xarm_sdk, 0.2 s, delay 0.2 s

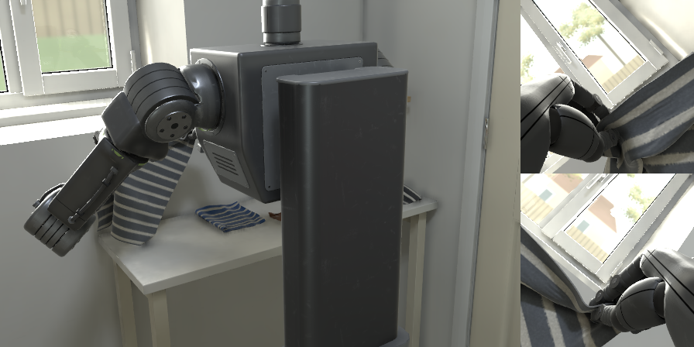R 658 -88 1088, 81 15 -58, 57 10 82, 0, tips 13 34 105, 20 41 105, 4 41 106, -11 39 102, -23 40 92. L 659 117 1088, 81 -12 -57, -57 8 -82, 0, tips 13 -40 102, 18 -49 106, 3 -46 104, -11 -42 102, -23 -44 92. Base. Camera -725 532 1420, 82 -50 -29, -53 -85 -3
right.set_servo_cartesian([657.9, -88.4, 1088.1, 125.1, -0.1, 100.2])
right.set_gripper_position(0)
right.move_thumb(12.8, 34.4, 105.1)
right.move_index(20.1, 40.7, 105.1)
right.move_middle(3.6, 40.9, 106.0)
right.move_ring(-10.6, 38.5, 102.3)
right.move_little(-23.1, 39.8, 92.0)
left.set_servo_cartesian([658.6, 117.2, 1088.1, -124.9, -0.1, -98.0])
left.set_gripper_position(0)
left.move_thumb(13.0, -40.0, 101.6)
left.move_index(18.3, -48.6, 105.5)
left.move_middle(3.3, -46.5, 104.1)
left.move_ring(-10.8, -42.4, 102.1)
left.move_little(-23.4, -43.9, 92.0)
base.move(0.0, 0.0, 0.0)

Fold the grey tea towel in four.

right.set_servo_cartesian([664.2, -88.1, 1042.4, 125.1, -0.1, 100.2])
right.move_thumb(14.7, 58.4, 93.8)
right.move_index(16.1, 27.9, 98.7)
right.move_middle(4.1, 33.2, 101.8)
right.move_little(-22.6, 40.0, 91.8)
left.set_servo_cartesian([664.4, 116.9, 1041.9, -124.9, -0.1, -98.0])
left.move_thumb(14.5, -51.3, 96.3)
left.move_index(17.4, -37.0, 101.2)
left.move_middle(3.8, -43.2, 102.6)
left.move_ring(-10.8, -43.0, 102.1)
left.move_little(-23.2, -44.5, 92.0)
base.move(0.0, 0.2, 0.0)
